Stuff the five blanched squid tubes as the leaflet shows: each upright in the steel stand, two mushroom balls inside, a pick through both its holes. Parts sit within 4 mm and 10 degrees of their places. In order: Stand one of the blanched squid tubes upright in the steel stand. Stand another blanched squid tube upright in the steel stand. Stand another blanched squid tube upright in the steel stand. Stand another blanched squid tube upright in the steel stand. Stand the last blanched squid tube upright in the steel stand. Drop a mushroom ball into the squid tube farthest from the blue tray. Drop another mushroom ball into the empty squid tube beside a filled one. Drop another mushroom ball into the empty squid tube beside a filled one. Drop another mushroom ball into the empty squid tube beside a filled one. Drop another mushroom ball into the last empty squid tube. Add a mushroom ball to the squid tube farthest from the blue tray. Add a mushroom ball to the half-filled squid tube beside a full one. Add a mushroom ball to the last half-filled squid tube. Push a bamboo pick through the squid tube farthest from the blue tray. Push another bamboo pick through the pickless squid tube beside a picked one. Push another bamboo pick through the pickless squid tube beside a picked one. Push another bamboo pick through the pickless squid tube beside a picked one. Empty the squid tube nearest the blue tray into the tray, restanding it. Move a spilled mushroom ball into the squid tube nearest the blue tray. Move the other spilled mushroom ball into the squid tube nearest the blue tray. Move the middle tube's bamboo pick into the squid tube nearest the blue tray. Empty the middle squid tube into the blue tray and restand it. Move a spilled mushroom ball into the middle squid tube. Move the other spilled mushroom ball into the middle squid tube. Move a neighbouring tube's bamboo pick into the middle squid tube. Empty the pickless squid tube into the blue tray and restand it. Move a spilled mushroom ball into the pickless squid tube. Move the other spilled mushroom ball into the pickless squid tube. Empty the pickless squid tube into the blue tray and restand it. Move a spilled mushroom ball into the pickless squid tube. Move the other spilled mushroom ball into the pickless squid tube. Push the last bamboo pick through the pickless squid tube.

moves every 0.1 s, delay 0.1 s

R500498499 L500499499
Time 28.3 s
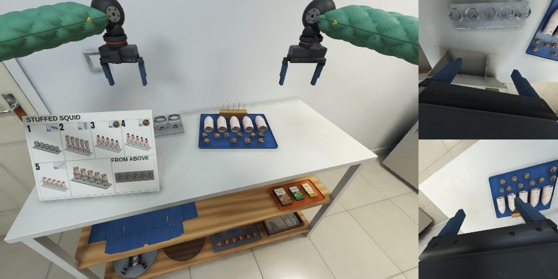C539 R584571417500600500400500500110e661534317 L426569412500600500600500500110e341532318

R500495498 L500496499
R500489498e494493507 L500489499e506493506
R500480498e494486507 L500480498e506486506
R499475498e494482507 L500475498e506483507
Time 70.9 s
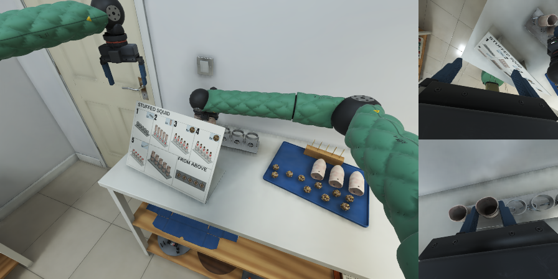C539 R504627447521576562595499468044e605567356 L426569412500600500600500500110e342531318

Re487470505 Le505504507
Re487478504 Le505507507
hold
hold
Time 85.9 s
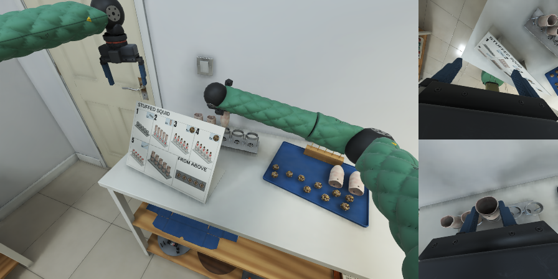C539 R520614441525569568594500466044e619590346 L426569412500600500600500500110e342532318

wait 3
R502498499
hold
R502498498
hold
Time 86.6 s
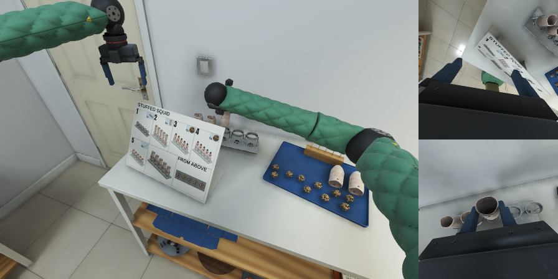C539 R521613441525569568594500466044e619590346 L426569412500600500600500500110e342532318

hold
Re497494503
Re500481505
Re500472507
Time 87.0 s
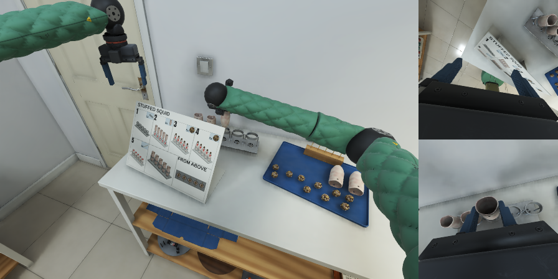C539 R521614441525569568594500466044e619589346 L426569412500600500600500500110e342532318

Re499470507
Re499470506
Re498469506
Re496470506
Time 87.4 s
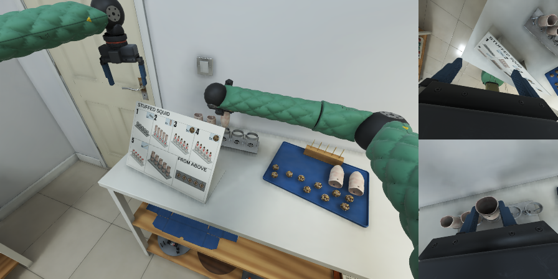C539 R520614441525569568594500466044e621575348 L426569412500600500600500500110e342532318

Re494470506
Re494470505
Re492470505 Le506502507
Re492469504
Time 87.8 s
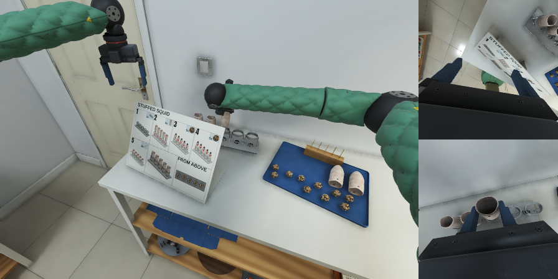C539 R521614441525569568594500466044e621561349 L426569412500600500600500500110e342532318

Re491476504
hold
hold
hold
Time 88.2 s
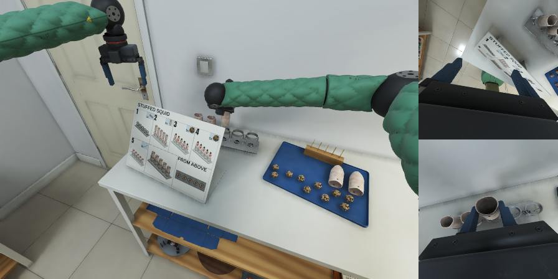C539 R521613441525569568594500466044e620550350 L426569412500600500600500500110e342532318

hold
R501502499
R501505499500500499500
R501509499
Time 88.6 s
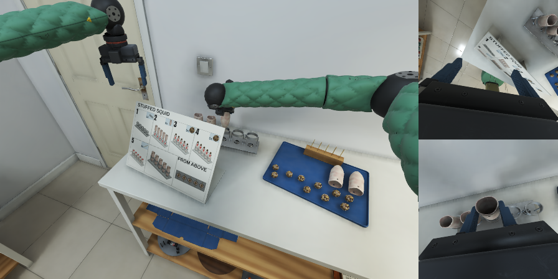C539 R521615441525570567594499466044e620551350 L426569412500600500600500500110e342532318

R501511498500500499500
R501514498
R501514498e492510504
R501514499e492509504
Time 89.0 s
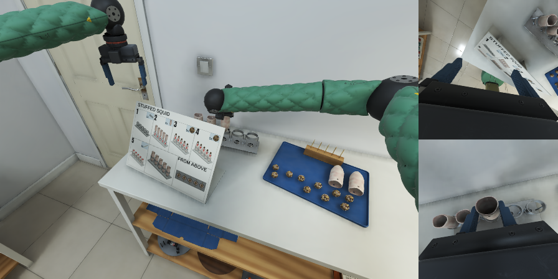C539 R521620441526569567594498466044e619553351 L426569412500600500600500500110e342532318

R500513499
R500513498
R501510499
R501505499
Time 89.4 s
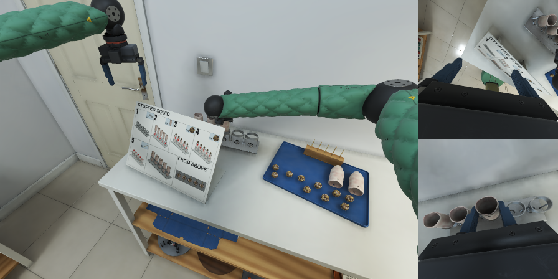C539 R521626441526569567594498466044e618556351 L426569412500600500600500500110e342532318

hold
hold
hold
R502503499
R502507499
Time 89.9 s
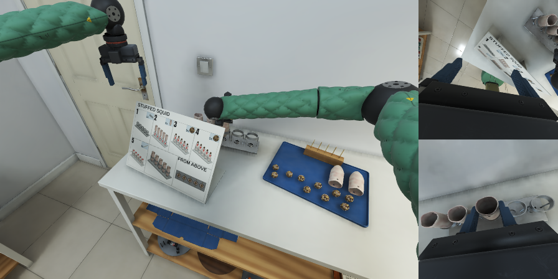C539 R521628441526569567594498466044e618557351 L426569412500600500600500500110e342532318

R501509499
R501507499
R501503498
R501500498500500500513
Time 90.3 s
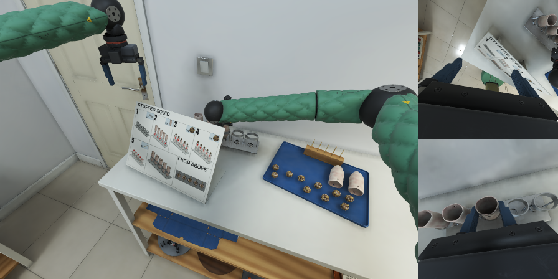C539 R521632441526569567594498466044e617559351 L426569412500600500600500500110e342532318

hold
R501499499
hold
R501497499
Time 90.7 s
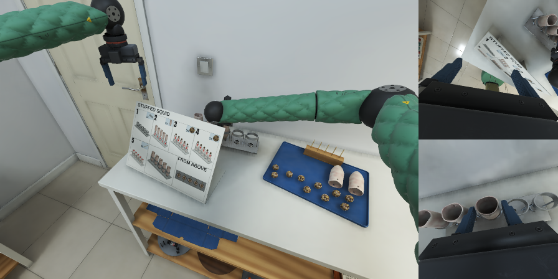C539 R521632441526569567594498466057e617560351 L426569412500600500600500500110e342532318

R500485497
R501471494e499487501
R505458488e505481498
R512457481499499499500e514481493
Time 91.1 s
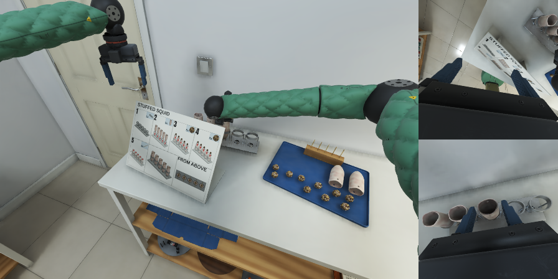C539 R521624439526569567594498466057e618556351 L426569412500600500600500500110e342532318

R525469477497495496500e522481488
R535490474495491492500
R534499479494488489500
R529503482494486488500
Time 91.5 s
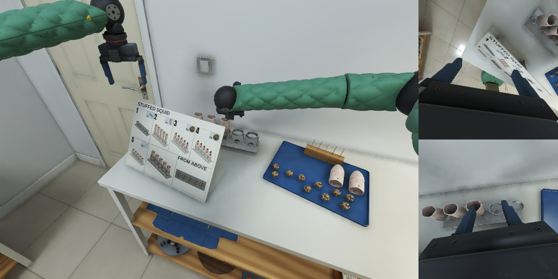C539 R531613430525570567596489475057e629546345 L426568412500600500600500500110e342532318

R525504484493486487500
R523503485493486487500
R522503485493486487500e512491491
R523502485494487488500e513490490
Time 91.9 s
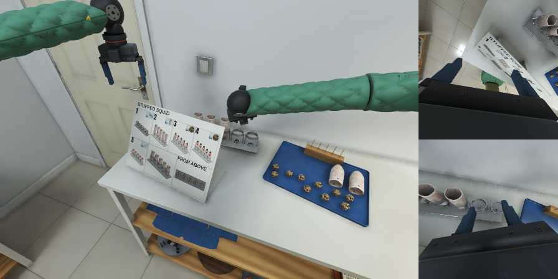C539 R540615424525572565596472495057e638543339 L426569412500600500600500500110e342532318

R524502484494486488500e513490489
R525504484493486487500
R524503485493486487500
R523503485493487488503
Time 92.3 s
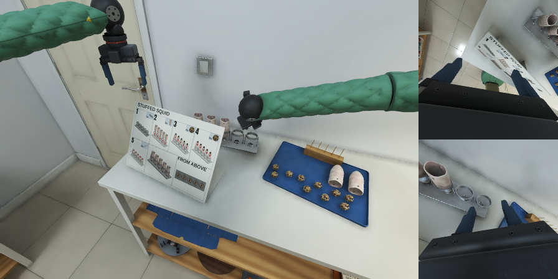C539 R551618418525573563586453520057e645538333 L426569412500600500600500500110e342532318

R523503485493487488500
R523503485493486488500
R523503485493486487500e511491489
R524503484493486487500e510491489
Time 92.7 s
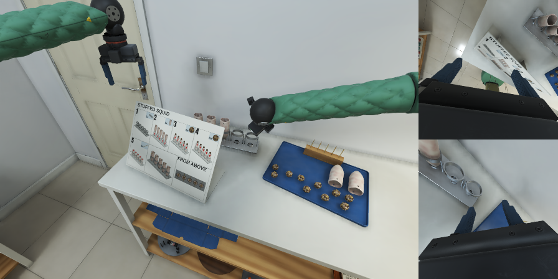C539 R560619412526575561570442541060e652535327 L426569412500600500600500500110e342532318

R524502485494486487500e508493490
R523503485494486488500e509494489
R523503485493486488500
R522503485493487488500
